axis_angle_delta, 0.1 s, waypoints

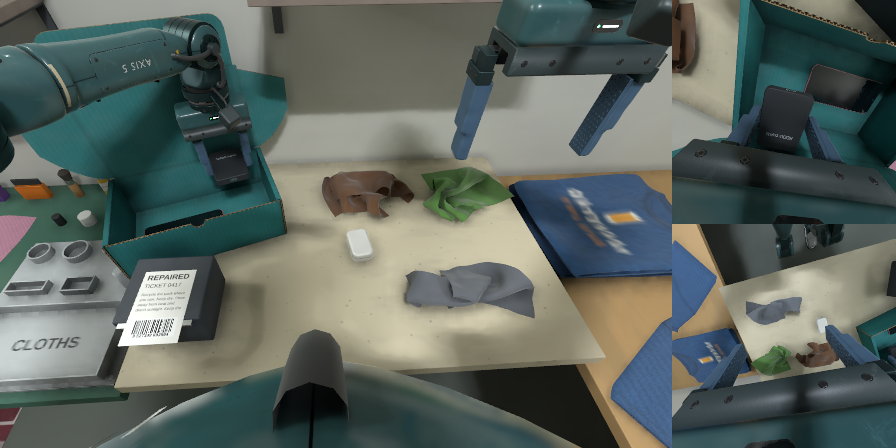R 366 -198 316, 0 0 -100, 0 100 0, 110. L 618 173 113, 0 0 -100, -35 94 0, 61. Base. Head -3 48. Camera 108 -4 495, 67 -4 -74, -5 -100 0

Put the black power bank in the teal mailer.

right position: 0.0 0.0 0.0
left position: 0.0 0.0 -0.5; rotation: 0.15 -0.11 -0.98 1.2; gripper: 5.2
base: 0.0 0.0 0.0
head: 0.0 -0.4
